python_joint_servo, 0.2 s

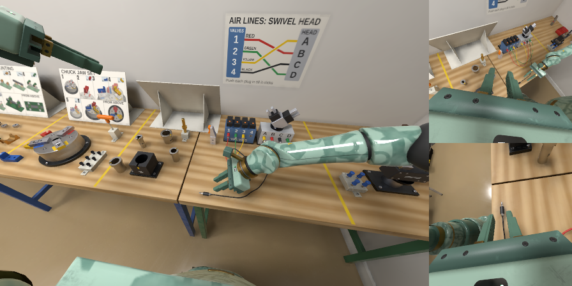R joints 94 25 -119 106 -80 26 -41, 382 38 967, -9 67 -74, 99 13 -1, 26. L joints 148 84 -108 115 -89 83 -29, 429 325 1332, 58 -49 -65, -65 -76 -1, 26. Torso joints 397. Base. Camera 127 12 1436, 70 10 -71, 14 -99 0
right.servo_j([1.643, 0.428, -2.079, 1.842, -1.393, 0.461, -0.713])
right.gripper.move(0.026)
left.servo_j([2.578, 1.465, -1.884, 2.009, -1.552, 1.444, -0.498])
left.gripper.move(0.026)
torso.move(0.397)
base.move(0.000, 0.000, 0.000)

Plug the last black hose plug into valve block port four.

right.servo_j([1.611, 0.418, -2.090, 1.815, -1.406, 0.441, -0.718])
